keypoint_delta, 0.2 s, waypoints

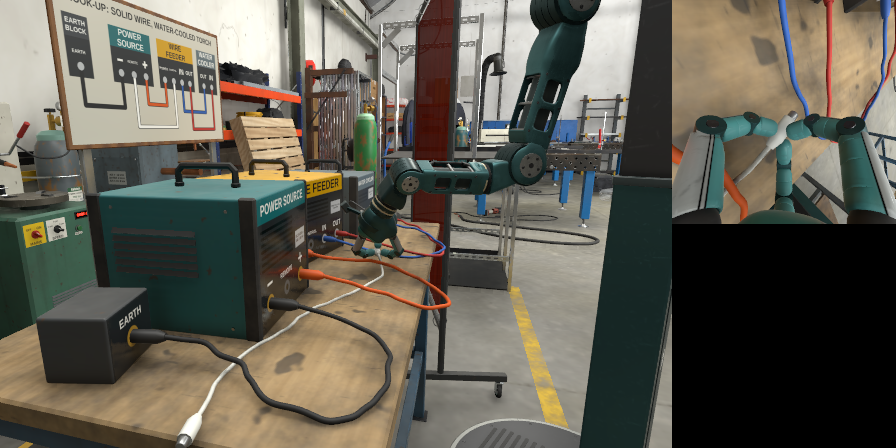R 103 304 1044, 7 79 61, 90 -31 29, 14, tips 0 -17 137, 10 6 134, -15 9 136. Base. Camera 344, 0 22 98, 100 1 0

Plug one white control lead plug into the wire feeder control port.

R500499500509496504482505496t500507496i498499499m508493494 B500500500
